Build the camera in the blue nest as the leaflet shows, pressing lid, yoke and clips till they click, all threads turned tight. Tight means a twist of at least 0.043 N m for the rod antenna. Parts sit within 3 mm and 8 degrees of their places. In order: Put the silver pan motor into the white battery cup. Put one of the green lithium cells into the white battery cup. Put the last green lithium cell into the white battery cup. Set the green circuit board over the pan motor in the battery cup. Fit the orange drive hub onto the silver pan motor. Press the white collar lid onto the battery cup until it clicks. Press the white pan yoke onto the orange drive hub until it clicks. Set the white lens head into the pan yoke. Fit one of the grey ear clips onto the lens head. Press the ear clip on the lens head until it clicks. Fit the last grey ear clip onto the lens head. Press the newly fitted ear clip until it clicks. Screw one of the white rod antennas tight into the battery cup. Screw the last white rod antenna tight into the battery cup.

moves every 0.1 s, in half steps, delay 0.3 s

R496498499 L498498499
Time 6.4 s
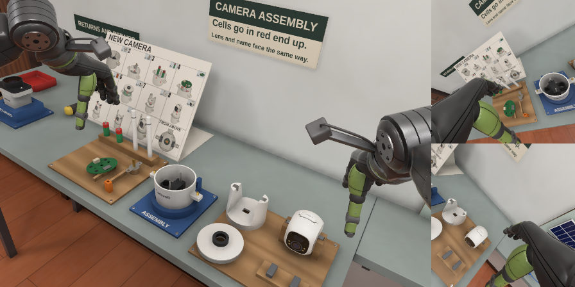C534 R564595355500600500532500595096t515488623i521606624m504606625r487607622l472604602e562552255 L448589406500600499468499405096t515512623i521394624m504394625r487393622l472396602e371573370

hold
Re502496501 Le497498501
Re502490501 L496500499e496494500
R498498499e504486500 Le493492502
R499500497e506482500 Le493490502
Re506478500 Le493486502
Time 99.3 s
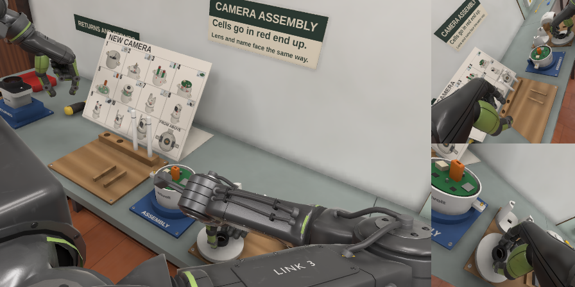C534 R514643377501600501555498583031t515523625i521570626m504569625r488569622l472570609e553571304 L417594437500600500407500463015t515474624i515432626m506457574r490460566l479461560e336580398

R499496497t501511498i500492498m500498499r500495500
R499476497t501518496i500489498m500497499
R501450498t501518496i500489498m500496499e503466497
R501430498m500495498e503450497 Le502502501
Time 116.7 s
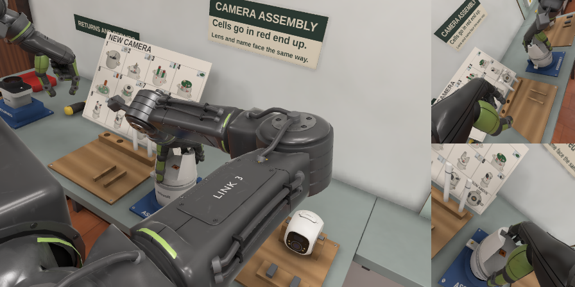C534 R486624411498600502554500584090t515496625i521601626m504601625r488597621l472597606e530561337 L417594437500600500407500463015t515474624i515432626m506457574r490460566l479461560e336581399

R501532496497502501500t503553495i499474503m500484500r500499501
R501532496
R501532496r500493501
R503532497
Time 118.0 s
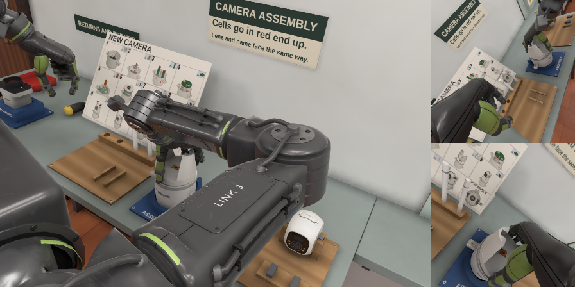C534 R486624411498600502556500583090t514496625i521602625m503601625r487597622l472597606e530565338 L417594437500600500407500463015t515474624i515432626m506457574r490460566l479461560e337581399

Rt499500500i500499500m500499500r500499500
Rt500498500i500502500m500502500r500502500l500502499
Rt500497499i500503499m500504500r500504500l500504498
Rt500498499m500505500r500505500
Rt500499500
hold
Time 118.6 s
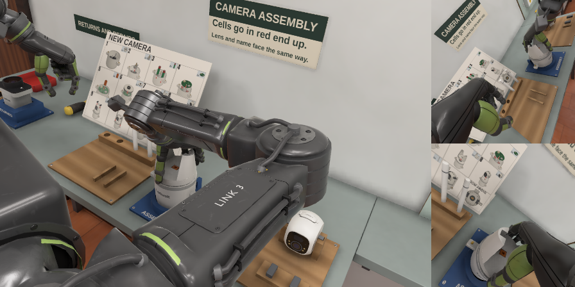C534 R486624411498600502556500583094t514493624i521603625m503602625r487597622l472598606e530565337 L417594437500600500407500463015t515474624i515432626m506457574r490460566l479461560e337581399

hold
hold
hold
hold
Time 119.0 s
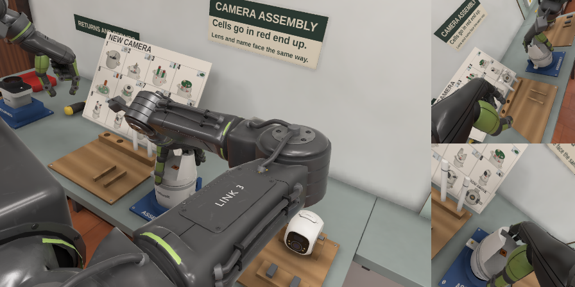C534 R486625411497600501557500582096t514491624i521606624m503607625r487602622l472601604e530565337 L418594437500600500407500463015t515474624i515432626m506457574r490460566l479461560e337581399

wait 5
R500486496
R500462496
R501440496t500499500r500504500l500503498
R501430496t501498499r500505500e499456497
R512428492t501498499l500503498
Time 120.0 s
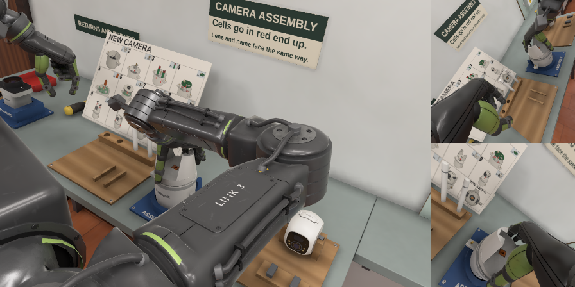C534 R486624411497600501557500582096t514491624i521606624m503607625r487602622l472601604e530565337 L417594437500600500407500463015t515474624i515432626m506457574r490460566l479461560e337581399

R530432484t501498499m500499500
R555448474t501499500r501500500
R578470464501498498500
R593488459
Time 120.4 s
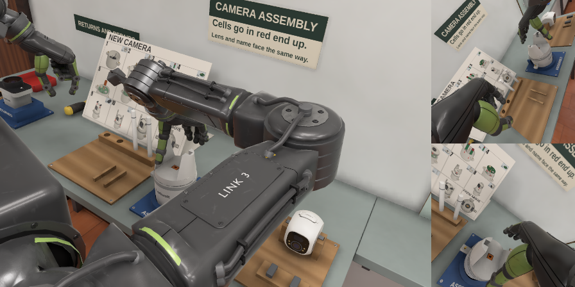C534 R488608410498600501557500582096t514489623i521606624m503607625r487607622l473601604e531557336 L417594437500600500407500463015t515474624i515432626m506457574r490460566l479461560e336581399

R598496458499500497500e550498431
R595496460499500497500e544496431
R592496461499498497500
R593502459
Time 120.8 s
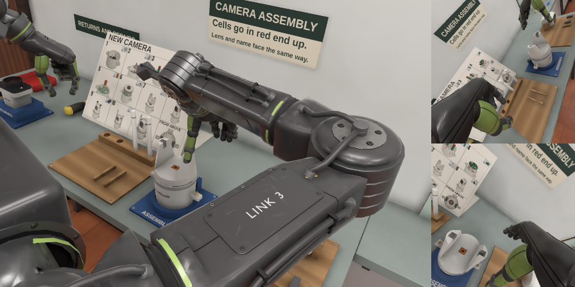C534 R505603402499600502556499583096t515488623i521606624m503606625r488607622l473601604e542554324 L418594437500600500407500463015t515474624i515432626m506457574r490460566l479461560e337581399

R596508458501500498500
R593516459501500498500
R589526459e521516435
R588538461e517520440
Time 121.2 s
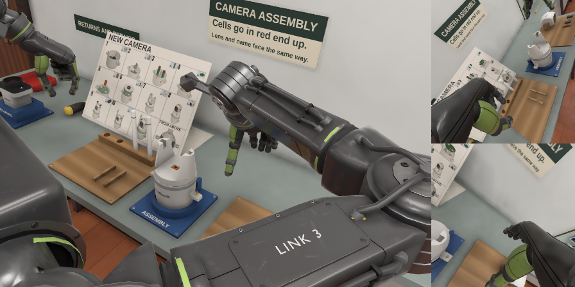C534 R526603394500600501555499583096t515488623i521606624m503606625r488607622l473601604e551555308 L417594437500600500407500463015t515474624i515432626m506457574r490460566l479461560e336581398

R585546462e513526445
R578552464e509526448
R567558466
R551552475
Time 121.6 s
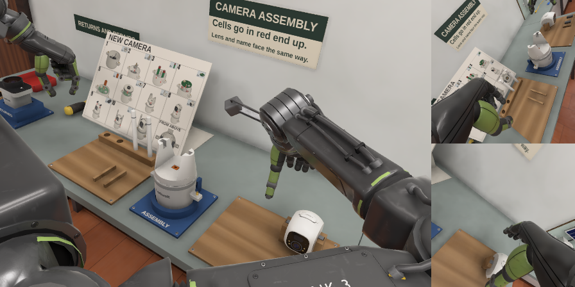C534 R546610386501600501555499583096t515488623i521606624m503606625r488607622l473601604e556559293 L417593437500600500407500463015t515474624i515432626m506457574r490460566l479461560e336580398

R530548484
R512536492
hold
hold
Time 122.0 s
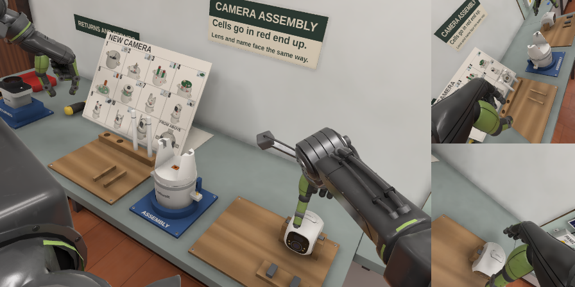C534 R559622380501600500555499583096t515488623i521606624m503606625r488607622l473601604e558565284 L418593437500600500407500463015t515474624i515432626m506457574r490460566l479461560e336581399

hold
hold
R501514498t500504501i500499500m501498500r500498500l499502499
R500530500t500510503i500496502m501496501
R498538499t500501500i500499500m500499500
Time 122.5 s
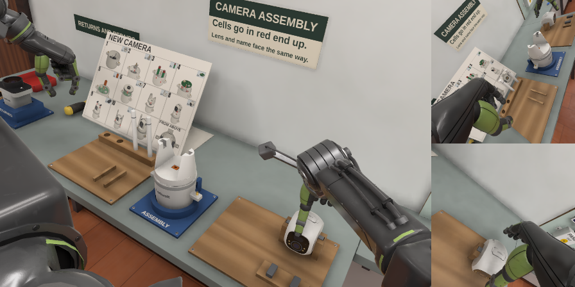C534 R560625380501600501555499583096t515488623i521606624m503606625r488607622l473601604e558568283 L417594437500600500407500463015t515474624i515432626m506457574r490460566l479461560e336581399

R499536497
R499532497m500501500
R499526497
R499516497
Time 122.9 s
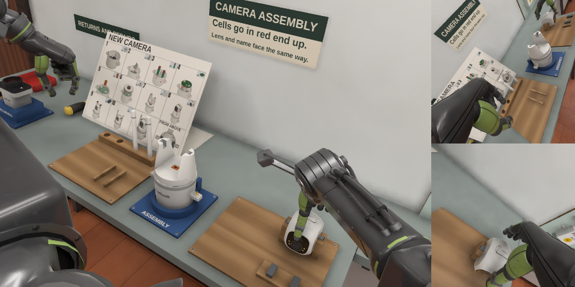C534 R560631380501600501555499583094t515494625i521603625m504603625r488605622l472602603e557571284 L418594437500600500407500463015t515474624i515432626m506457574r490460566l479461560e336581399

hold
hold
hold
Rt500509501i500499499m500495500r500496500l500496502
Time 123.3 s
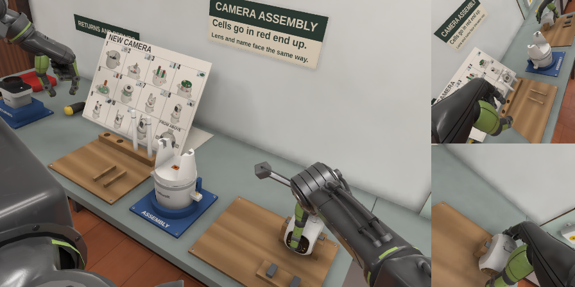C534 R560637380501600501555499583096t515490623i521600626m504604625r488605622l472602603e557574284 L418594437500600500407500463015t515474624i515432626m506457574r490460566l479461560e336581399

R501498496
Rt500508501i500502499m500495500r500496500l500496502
Rt500506500i500506498m500495500r500496500l500495502
Rt500501500m500495500r500496500l500495502
Rm500495500r500496500l500495502
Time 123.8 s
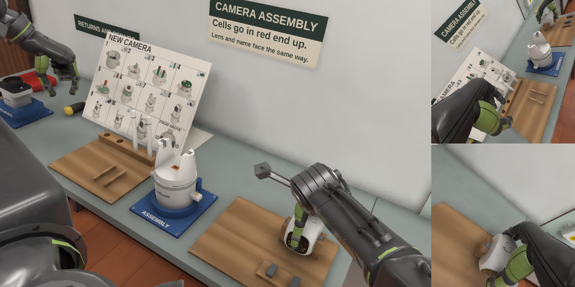C534 R560637380501600501555499583088t515496624i521598627m504601625r488602622l472598606e557574284 L417594437500600500407500463015t515474624i515432626m506457574r490460566l479461560e336581399

Rt500502500m499500500r500497500l500496501
Rt500513501i500498501m500497500l499506498
Rt501525500i500492502m500494500
Rt501532498i500488502m500491500
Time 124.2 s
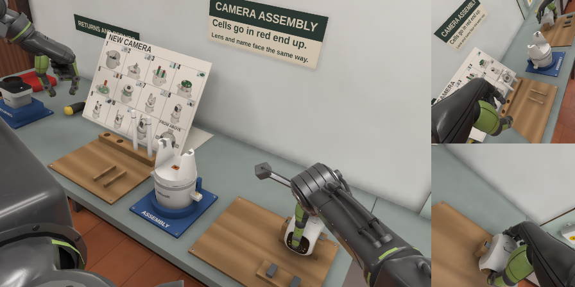C534 R560637380501600501555499583084t515499624i521600626m504596625r488597622l473590609e557574284 L417594437500600500407500463015t515474624i515432626m506457574r490460566l479461560e336581399

R499498497501500498500t501529498i500488502m500489500
R501496498t501529498m500488500r500499500
R501476498m501487500e501480503
R501454498500500500500i499489502e502472501
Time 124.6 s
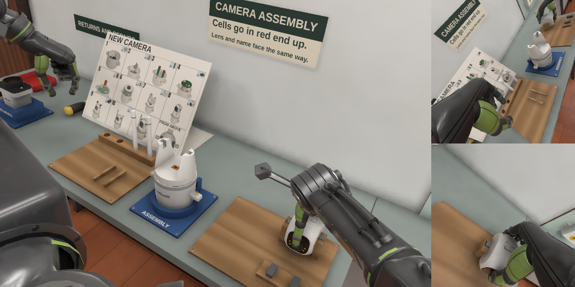C534 R560637380501600500555499583079t515504625i521598627m504597625r488595622l472595607e557574284 L417594437500600500407500463015t515474624i515432626m506457574r490460566l479461560e336581399

R497436501
R489432500
R471428508
R451432515
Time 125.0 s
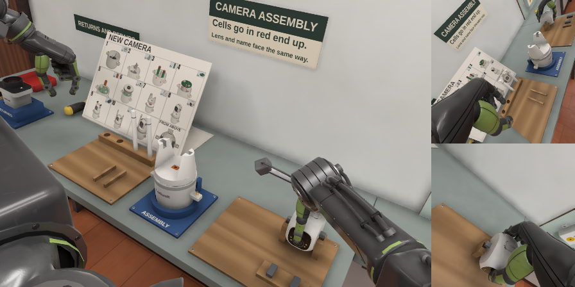C534 R560632380502600501555499583078t515505625i521598627m504598625r488595622l472596607e557571284 L418594437500600500407500463015t515474624i515432626m506457574r490460566l479461560e336581399

R436436522
R428438526e491462546
R423440528
R423442528
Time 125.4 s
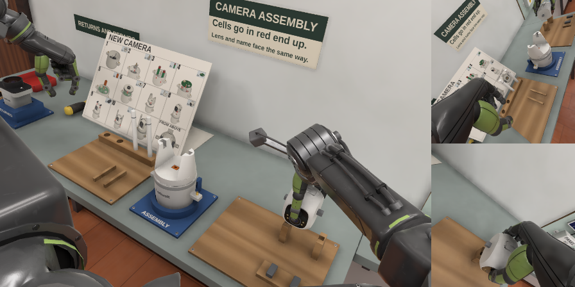C534 R554618382502600501555499583078t515505625i521598627m504598625r488595622l472596607e557565286 L418594437500600500407500463015t515474624i515432626m506457574r490460566l479461560e336581398

R423440528
R423446528
R419452531
R414460533e467468569
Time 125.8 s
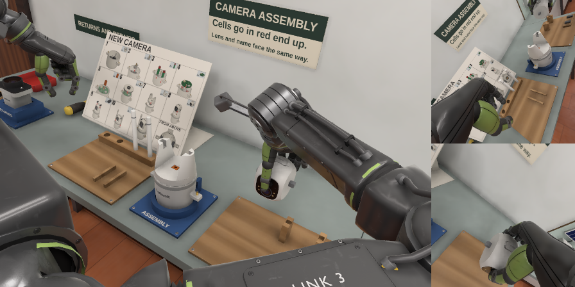C534 R537605389502600501555498583078t515505625i521598627m504598625r488595622l472596607e555557297 L417594437500600500407500463015t515474624i515432626m506457574r490460566l479461560e337582399

R412472534e462472571
R411480536e455478573
R409490536e451486571
R409494536e445488571
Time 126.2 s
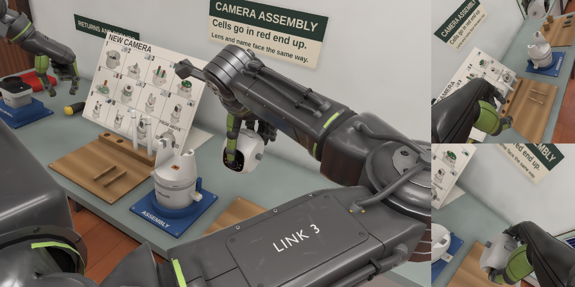C534 R519596396502600501555499583078t515505625i521598627m504598625r488595622l472596607e549551311 L418594437500600500407500463015t515474624i515432626m506457574r490460566l479461560e337581399

R411498536
R419502533
R444512523
R470522510
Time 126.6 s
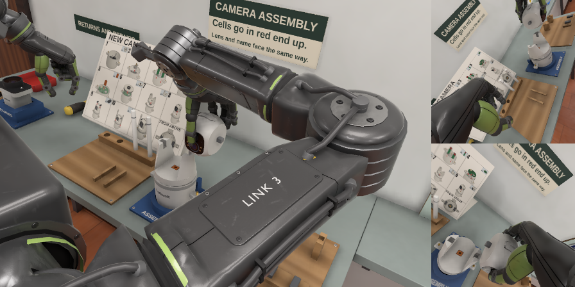C534 R500593405501600501555499583078t515505625i521598627m504598625r488595622l472596607e538547326 L417594437500600500407500463015t515474624i515432626m506457574r490460566l479461560e336581399

R489516500
R497504497
Rt502527497i498488502
hold
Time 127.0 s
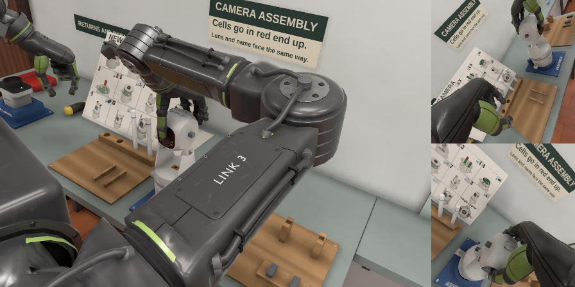C534 R487596410502600500555499583078t515505625i521598627m504598625r488595622l472596607e529548336 L417594437500600500407500463015t515474624i515432626m506457574r490460566l479461560e336581399

R499498497502498501500
R500498496503496503500
R502498494502496505500
R501500496
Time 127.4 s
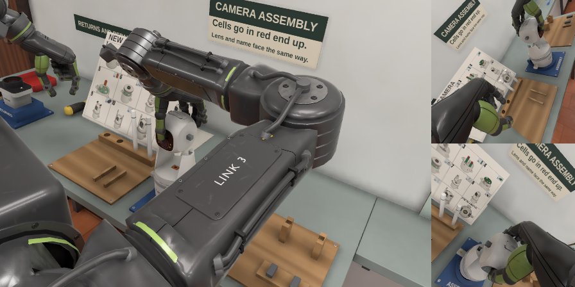C534 R486597410501600501555499583078t516505625i521598626m504598625r488595622l472596607e529549336 L418594437500600500407500463015t515474624i515432626m506457574r490460566l479461560e336581399

R500504496501498503500t499527498i499487502
R499506497
R499508497
R499514497
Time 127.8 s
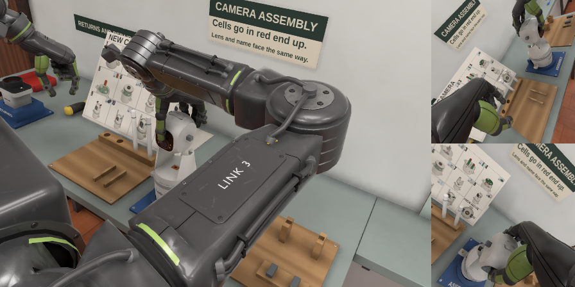C534 R486598410499600502553499585078t517505625i521598626m504598625r488595622l472596607e531550335 L418594437500600500407500463015t515474624i515432626m506457574r490460566l479461560e336581399

R500520496
R501522496
R501522496
R501522496e496506505
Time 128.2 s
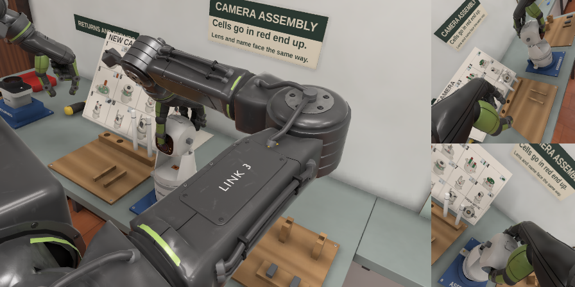C534 R486600410498600502553499585078t515505625i521598627m504598625r488595622l472596607e531551335 L417594437500600500407500463015t515474624i515432626m506457574r490460566l479461560e336581399

R500524496
R499522497
R499520497
R501512496
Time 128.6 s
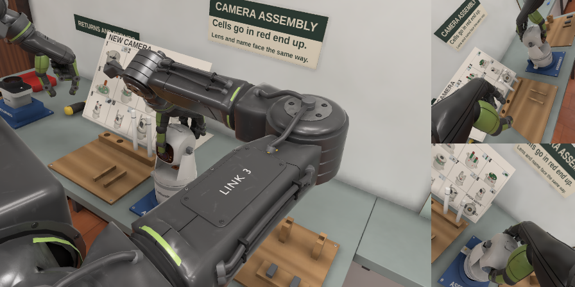C534 R486606410498600502553499585078t515505625i521598627m504598625r488595622l472596607e531554335 L418594437500600500407500463015t515474624i515432626m506457574r490460566l479461560e336581399

hold
hold
Rt500521499i499491502m502490500
Rt500507500i499497501m501496500
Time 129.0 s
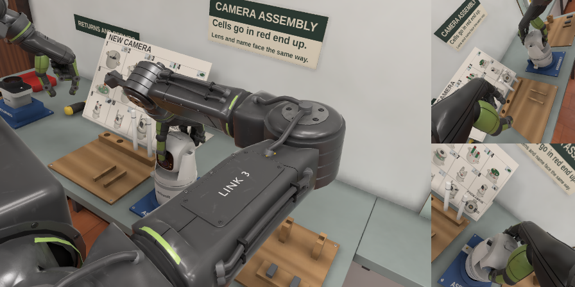C534 R486610410498600503553499585078t515505625i521598627m504598625r488595622l472596607e531556336 L417594437500600500407500463015t515474624i515432626m506457574r490460566l479461560e336581399

Rt500499500i500501500m500501500r500501500
Rt500497500i500502499m500503500r500504500l500503499
Rt500496500i500503499m500505500r500506500l500505498
Rt500487499i500505499m500508500r500508500l500507497
Rt500487498i500507498m500504500
R499498497t500492499i500507498m501500500
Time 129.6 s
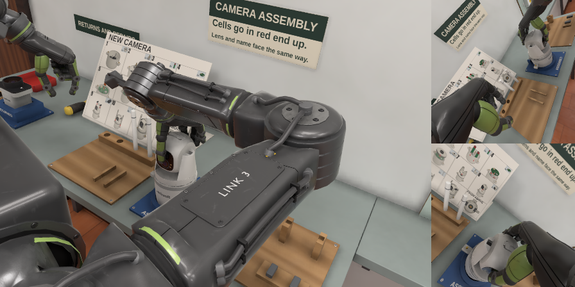C534 R486610410498600502553499585082t515502625i521600626m504599625r488596622l472596607e532556336 L417594437500600500407500463015t515474624i515432626m506457574r490460566l479461560e336581399

Rt500499500i500503499m500498500
Ri500498501
R499494497i500497501
R499472497
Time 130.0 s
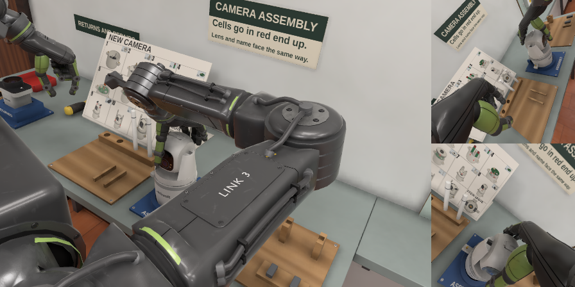C534 R486610410498600502553499585096t515489623i521607624m504604625r488604622l472603603e532556336 L418594437500600500407500463015t515474624i515432626m506457574r490460566l479461560e336581399

R501446496
R505430491501500498500
R515428482
R539456461499500497500e526470465
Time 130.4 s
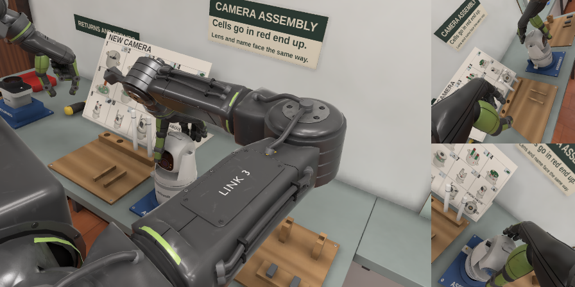C534 R486607410498600502553499585096t515490624i521603625m504604625r488604622l472603603e531555336 L418594437500600500407500463015t515474624i515432626m506457574r490460566l479461560e336581399

R562490440495502496500
R577510429496502494500
R579520428496500494500
R578524427496500494500e550510425
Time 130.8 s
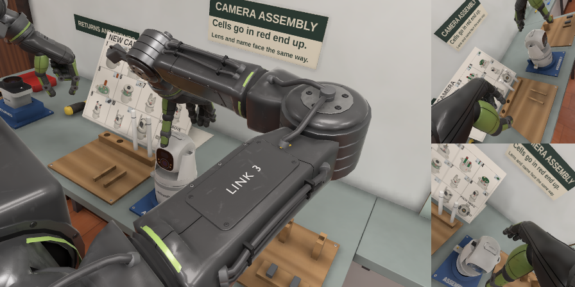C534 R492596405500600502553498585096t515490624i521603625m504604625r488604622l472603603e534548331 L417594437500600500407500463015t515474624i515432626m506457574r490460566l479461560e336581399

R575524428496502494500e546508421
R575522428496502494500e540512419
R578524427496502494500e535516415
R577524429496502494500e530514413
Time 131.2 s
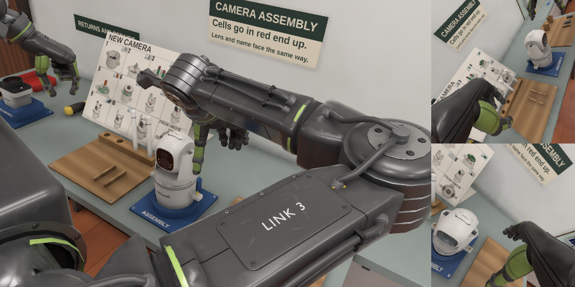C534 R509600389505600499554498584096t515490624i521603625m504604625r488604622l472603603e546550315 L418594437500600500407500463015t515474624i515432626m506457574r490460566l479461560e336581399

R572522431e524516411
R558518445497500497500e515512429
R541512460497500497500
R521504480
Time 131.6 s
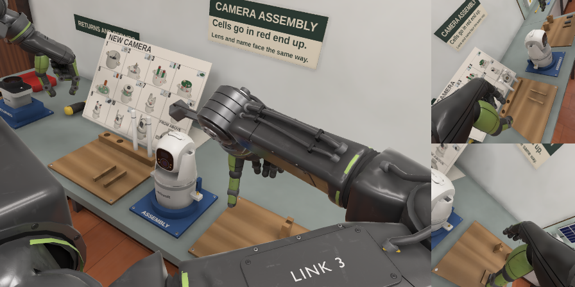C534 R524605376508600497555498584096t515490624i521603625m504604625r488604622l472603603e555553296 L417594437500600500407500463015t515474624i515432626m506457574r490460566l479461560e336581399

R505500491
hold
hold
R501498498
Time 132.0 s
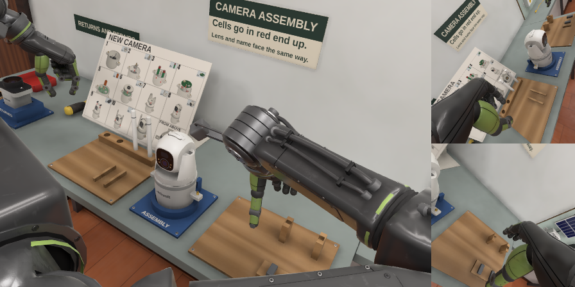C534 R534608368510599495555499584096t515490624i521603625m504604625r488604622l472603603e557555284 L418594437500600500407500463015t515474624i515432626m506457574r490460566l479461560e336581399

Ri499500500m500493500r500499500
Rt500499500i497501500m500471494r500480500l501492504
Rt500498499i495502499m501448474r500449485l504465505
Ri495502499m502451457r502441460l507440486
Rm503470457r502459447l506445458
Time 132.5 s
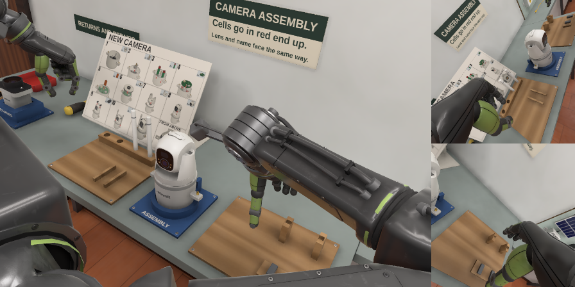C534 R534608368510599495555499584096t515490624i521603625m504602625r488603622l472603603e557555284 L417594437500600500407500463015t515474624i515432626m506457574r490460566l479461560e336581399

Rm502490474r502485459l502472454
Rl501495471
Rt500499500m500499496l500502490
R501502496t500509501i500495501l501501496
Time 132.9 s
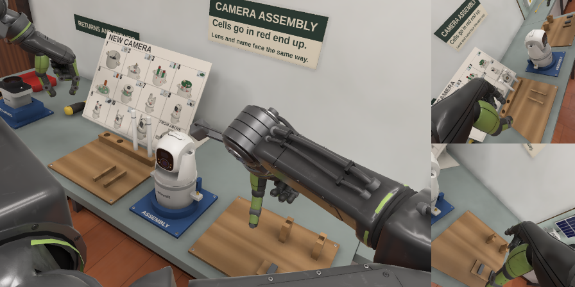C534 R534608368510599495555499584072t515488623i516605624m506546586r489542586l478543591e557555284 L417594437500600500407500463015t515474624i515432626m506457574r490460566l479461560e336581399

R506520490499500497500t500517502i500489502
R512544481498500495500t500515501i500488501
R518570475496500494500t500511500i500486500
R522586472495498492500t500510500i500488500
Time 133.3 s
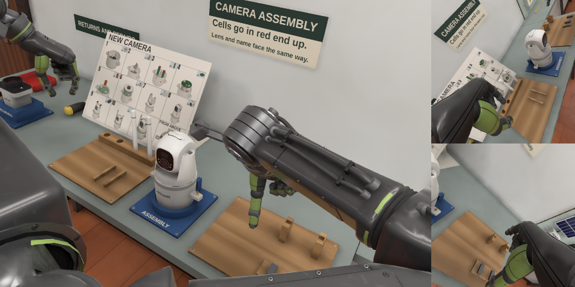C534 R534609368510599495555499584069t515489623i515605624m506543575r490540567l478539561e557555284 L417594437500600500407500463015t515474624i515432626m506457574r490460566l479461560e336581399

R519588473495498492500t500514500i500488500e503542493
R516584476496500494500i500487500e500538496
R510568485498500495500t500506499i500493500m500500499r500501499l500500499e500530500
R504550491t500501500m501500500
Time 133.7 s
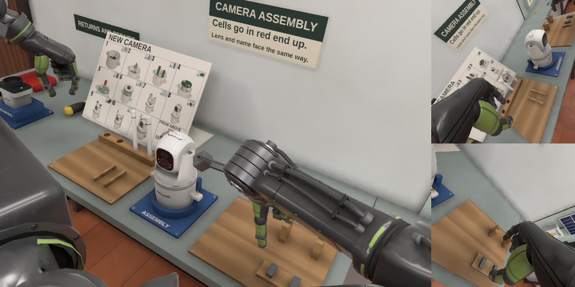C534 R538623363515599491554499584043t515507625i515587625m506543574r490540567l479540560e558563281 L417594437500600500407500463015t515474624i515432626m506457574r490460566l479461560e336581399

R501524496i500497500
Rt501511498i501486498m500500499r500500498l501500499
R499498497t500502500i500498500m499500500r500500501l501499501
Rr500500501
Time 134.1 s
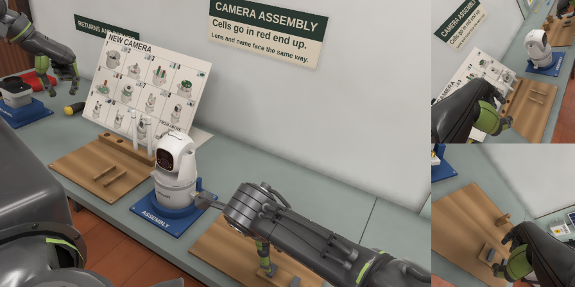C534 R540637360519598489554499584027t515518624i515577625m506543574r490540566l478540560e558570281 L418594437500600500407500463015t515474624i515432626m506457574r490460566l479461560e336581398

R500500496m500500501
R501512498500502500500
R501524498
R501528498
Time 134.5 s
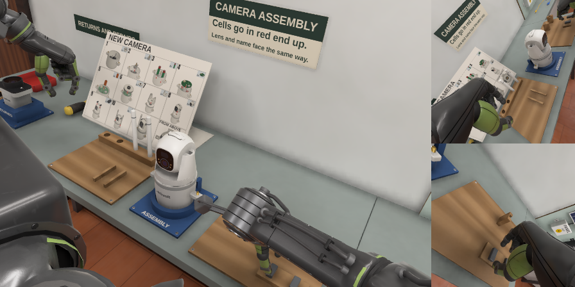C534 R540639360519598489554499584021t515521624i516572625m506543574r490540566l479539560e558570281 L417594437500600500407500463015t515474624i515432626m506457574r490460566l479461560e336581399

R501522498
R501512498
hold
hold
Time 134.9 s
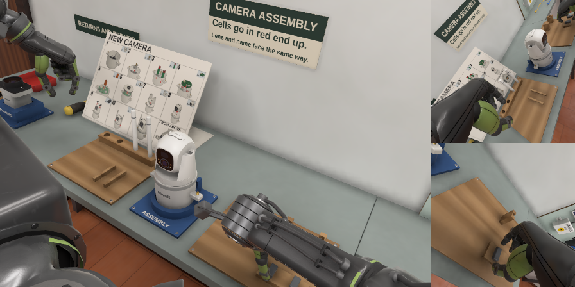C534 R540643360519598489555499584024t515519625i515574625m506543574r490540566l479539560e557573282 L417594437500600500407500463015t515474624i515432626m506457574r490460566l479461560e336581399

R500498496
Rt500506500i499495500
R501500496500502500500
Rt500506500i500495500
Rt500505500i500495500
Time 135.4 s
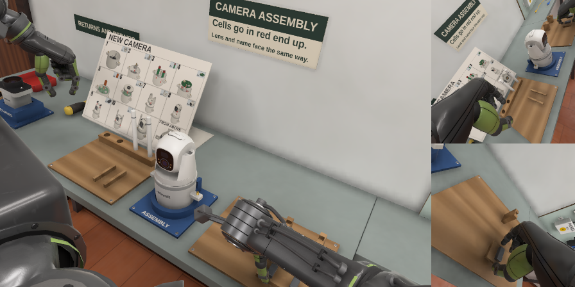C534 R540645360519598489555499584024t515519625i515574625m506543574r490540566l479539560e557574282 L417594437500600500407500463015t515474624i515432626m506457574r490460566l479461560e336581399

Rt500505500i500495500
Rt500500499i500495500
Rt500503499i500497499l500500499
Rt500508498i501493498m500500498r500500498l500501498
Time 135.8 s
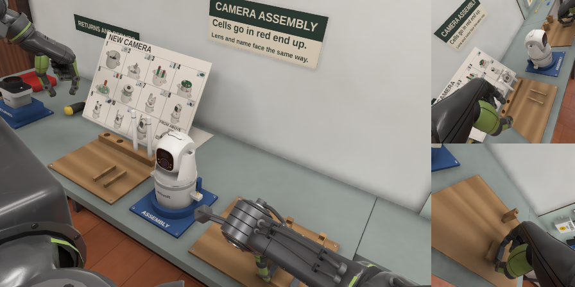C534 R541645360518598489555499583016t515525625i515569625m506543574r490540566l479539560e557574283 L417594437500600500407500463015t515474624i515432626m506457574r490460566l479461560e336581399

Rt501513497i502490497m500500497r500500497l500500497
R499498497t501513497i502489497m500500497l501500497
Rm500500497r500500497l501500497
Rm500500497r500500497
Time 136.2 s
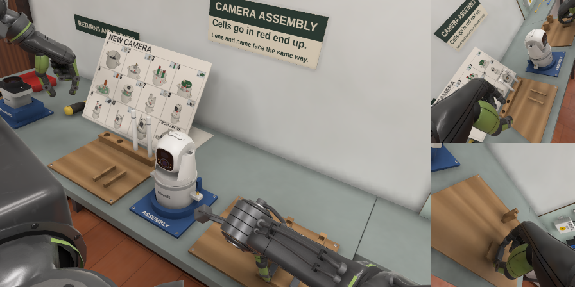C534 R541645360518598489555499583014t515526624i515567625m506543573r490540565l479539559e557574283 L417594437500600500407500463015t515474624i515432626m506457574r490460566l479461560e336581399

R501496498m500500497l500500498
R501484498m500500497r500500497l500500498
R499472497
R499468497m500500497r500501497l500501498
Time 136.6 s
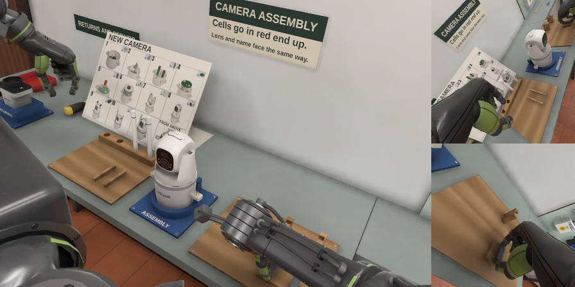C534 R540645360518598489555499583013t515527624i516567625m506543569r490540562l479539555e557574283 L417594437500600500407500463015t515474624i515432626m506457574r490460566l479461560e336581399

R499474497e503480499
R500484496t502512497m500500497r500501498l500501498
hold
R501496498m500501498r500501498l500501499
